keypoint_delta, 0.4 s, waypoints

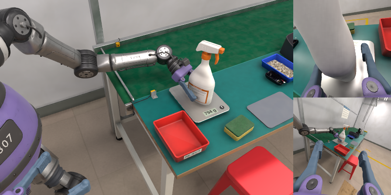R -175 468 261, 56 7 83, 83 -1 -56, 100. L 205 698 747, 69 41 -59, -65 0 -76, 99. Camera 766, -1 70 71, 100 2 0

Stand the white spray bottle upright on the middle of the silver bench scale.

L498500502496501497502500503
